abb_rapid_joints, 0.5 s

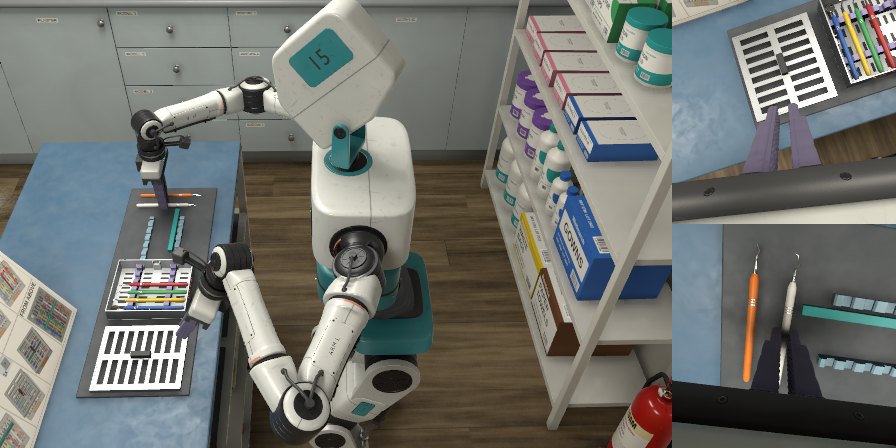R joints 82 38 -79 75 -97 94 -146, 557 -256 25, 0 0 -100, -3 100 0, 9. L joints 75 73 -54 139 -99 92 54, 405 260 149, 46 -7 -88, -15 -99 0, 13. Torso joints 355. Base. Camera 114 1128 1299, -1 -72 -70, -100 0 2
T_ROB_R: MoveAbsJ [81.9,38.0,-79.4,74.8,-97.4,93.8,-145.8], vmax, fine, tool0;
T_ROB_R: g_MoveTo 8.7;
T_ROB_L: MoveAbsJ [74.8,73.1,-53.6,139.1,-99.4,91.6,54.0], vmax, fine, tool0;
T_ROB_L: g_MoveTo 12.7;
Set_torso [355.0];
Set_base [0.0,0.0,0.0];

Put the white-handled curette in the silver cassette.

T_ROB_R: MoveAbsJ [86.0,34.8,-77.2,76.2,-95.7,99.2,-120.0], vmax, fine, tool0;
T_ROB_R: g_MoveTo 0.0;
